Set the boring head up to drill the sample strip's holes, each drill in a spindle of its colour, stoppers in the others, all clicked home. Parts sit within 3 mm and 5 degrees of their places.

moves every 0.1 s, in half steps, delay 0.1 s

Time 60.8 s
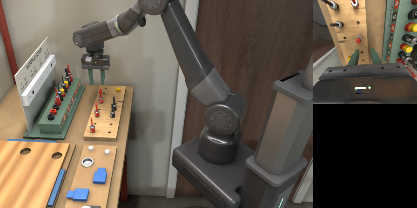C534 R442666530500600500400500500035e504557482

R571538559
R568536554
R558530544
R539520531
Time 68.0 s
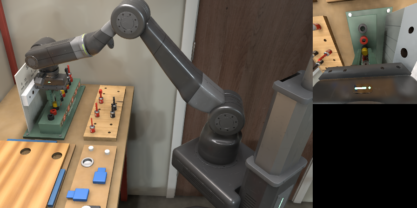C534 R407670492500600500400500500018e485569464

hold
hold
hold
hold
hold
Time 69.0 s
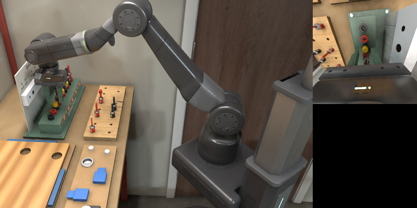C534 R408665492500600500400500500036e488566464

R584490532
R581504550
R575508561
R570508568
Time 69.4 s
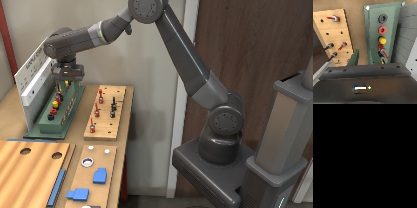C534 R422662497500600500400500500036e498557466

R567508570
R564510567
R560508563
R550506553
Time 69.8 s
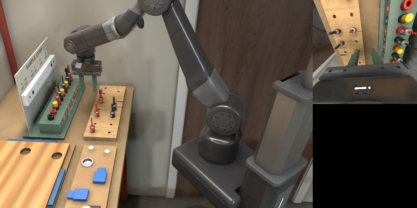C534 R437664512500600500400500500036e504554473

R536504537
R521502520
hold
R504498501
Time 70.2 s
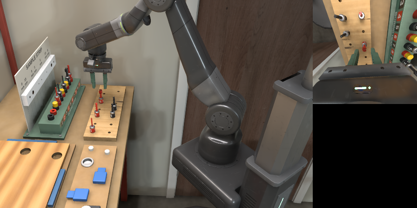C534 R446666522500600500400500500036e507553477

hold
hold
R502510498
R502526498
R502548500
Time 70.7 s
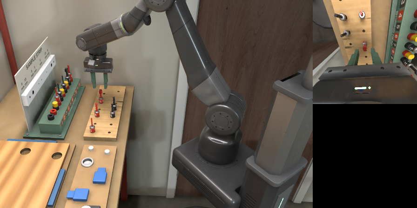C534 R447667522500600500400500500036e507553478

R502562500
R502558498
R502544498
R502528498
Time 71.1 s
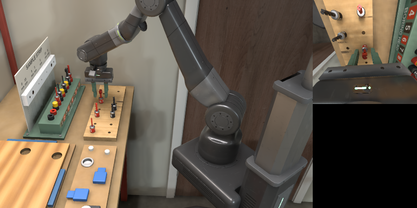C534 R446679522500600500400500500036e501558480

R502518500
hold
hold
R502498500500500502464
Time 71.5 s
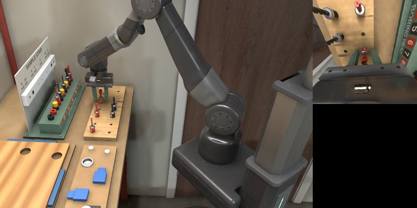C534 R446683522500600500400500500036e499560481

hold
hold
hold
hold
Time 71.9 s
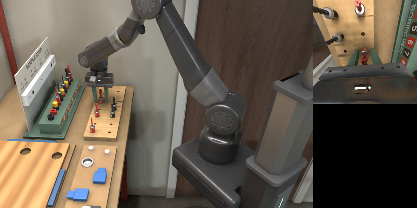C534 R446683522500600500400500500036e499560481

R502498498
R502494498
R502478498
R500458498
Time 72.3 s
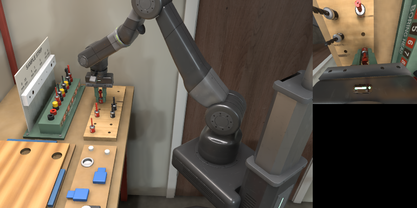C534 R446683522500600500400500500019e499560481

R485438483
R465428464
R444442444
R430464432
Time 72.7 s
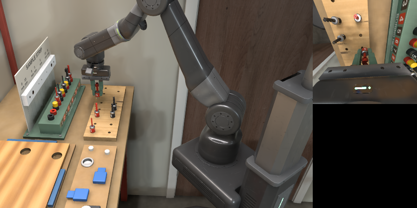C534 R443672518500600500400500500019e503556477

R425478427
R425478425
R427476425
R427478427
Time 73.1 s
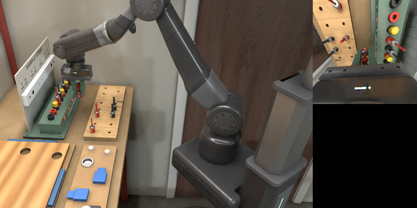C534 R426665503500600500400500500019e498558469

R429478429
R436482435
R455494454
R474506473
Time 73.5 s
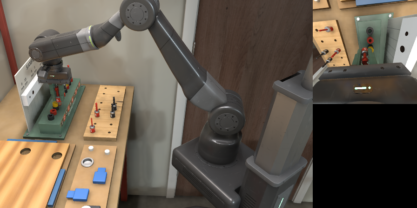C534 R412662489500600500400500500019e491563461

R490506488
hold
hold
hold
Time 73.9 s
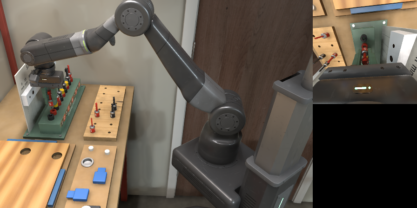C534 R407663484500600500400500500019e488565460

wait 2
R504506501
R504514503
R502518500
R502518500
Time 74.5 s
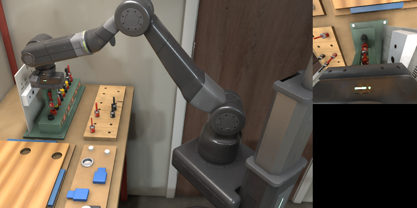C534 R407664484500600500400500500019e488566460

R502520498
R504524501
R504524501
R502526500
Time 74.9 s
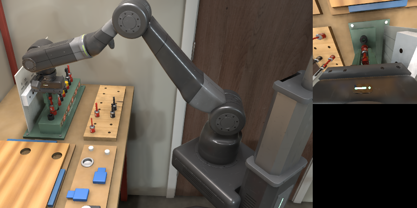C534 R407668484500600500400500500019e486567460

R502526500
hold
R502514500
R502504500
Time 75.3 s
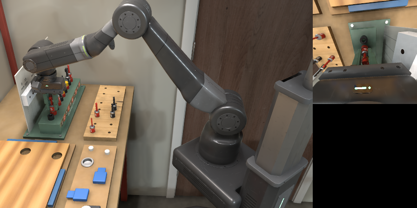C534 R407669484499600500400499500019e486568460

R502498500
R502492500
hold
R502490500
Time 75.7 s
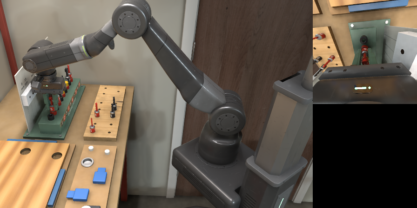C534 R407669484500600500400500500019e486568460

hold
hold
R502492500500500500517
hold
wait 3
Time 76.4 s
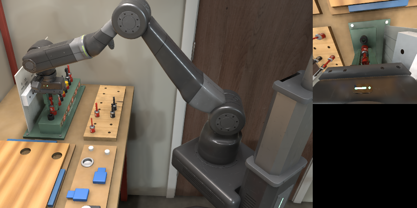C534 R407669484500600500400500500031e486567460

hold
R504490499
R504468499
R504440499
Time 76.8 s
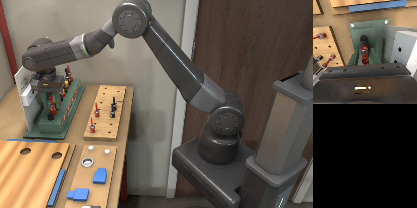C534 R407668484500600500400500500036e486567460

R504414499
R524414500
R563442500
R592478507
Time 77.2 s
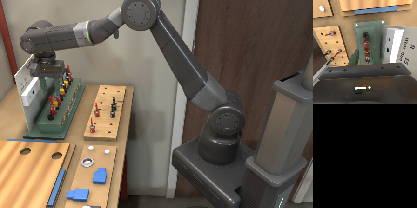C534 R410651484500600500400500500036e493561460

R603508515
R602526521
R599534525
R599536529
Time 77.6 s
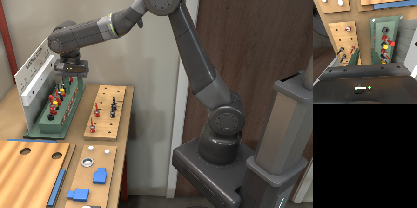C534 R432653488500600500400500500036e507550460

R599538529
R597536528
R591534525
R577528523
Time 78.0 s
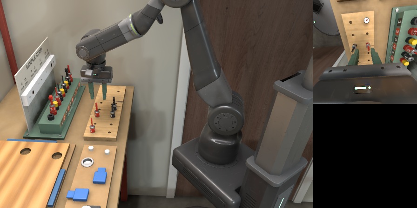C534 R452662494500600500400500500036e517545463

R556520515
R531512507
R513504504
hold
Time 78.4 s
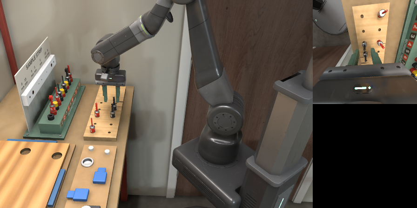C534 R462666497500600500400500500036e521543464

hold
hold
R502512498
R502528498
R500548500
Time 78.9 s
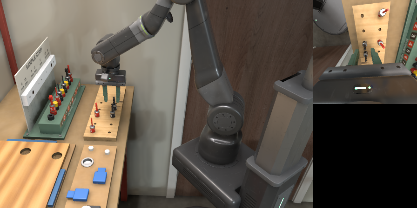C534 R462666497500600500400500500036e521543464

R502562500
R502558500
R502544500
R502530500
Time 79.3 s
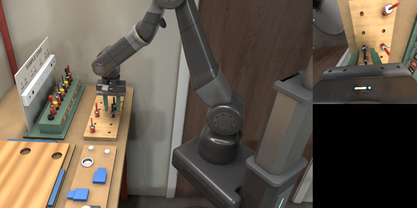C534 R463677497500600500400500500036e512548467

R502518498
R502508500
hold
hold
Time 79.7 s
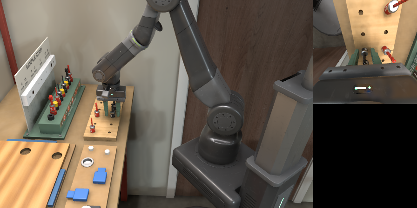C534 R462683497500600500400500500036e509550468

R502498498500500500464
hold
hold
hold
R502498500
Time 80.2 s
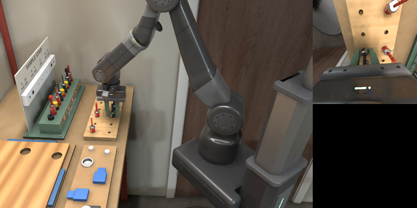C534 R462683497500600500400500500019e509550467

hold
R502494500
R502480500
R500460498
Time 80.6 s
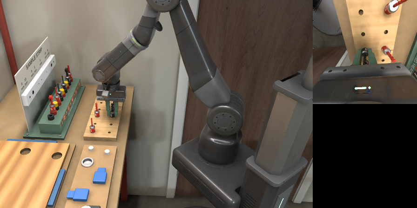C534 R462683497500600500400500500018e509550467

R491436494
R476420488
R451432476
R429454464
